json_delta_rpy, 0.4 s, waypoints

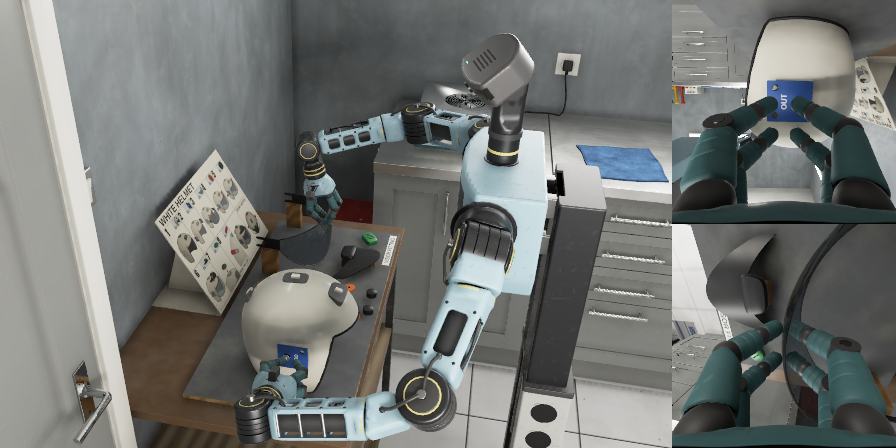R 494 -381 137, -24 0 -97, 97 -1 -24, 3, tips 19 -8 131, 19 11 131, -19 10 131, -19 -10 131. L 426 270 157, -1 -94 -34, 100 0 0, 11, tips 19 14 131, 19 -14 131, -19 -14 131, -19 14 131. Base. Camera 97 1342 1189, 18 -84 -52, -98 -22 1

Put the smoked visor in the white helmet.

{"right": {"position": {"x": 0.4, "y": -1.0, "z": -0.2}, "grip": 0.00, "thumb": {"thumb_x": 0.0, "thumb_y": 18.2, "thumb_z": -10.5}, "index": {"index_x": 0.0, "index_y": -27.4, "index_z": -16.5}, "middle": {"middle_x": 0.0, "middle_y": -27.8, "middle_z": -17.2}, "ring": {"ring_x": 0.0, "ring_y": 26.3, "ring_z": -16.3}}, "left": {"position": {"x": -0.1, "y": -0.3, "z": 0.1}, "rotation": {"roll": 0.4, "pitch": -0.4, "yaw": -0.4}, "thumb": {"thumb_x": 0.0, "thumb_y": -0.1, "thumb_z": -0.6}, "index": {"index_x": 0.0, "index_y": -0.3, "index_z": -0.4}, "middle": {"middle_x": 0.0, "middle_y": -0.4, "middle_z": 0.7}, "ring": {"ring_x": 0.0, "ring_y": 0.9, "ring_z": -0.1}}, "base": {"forward": -0.5, "left": 0.3, "turn_left": 0.0}}
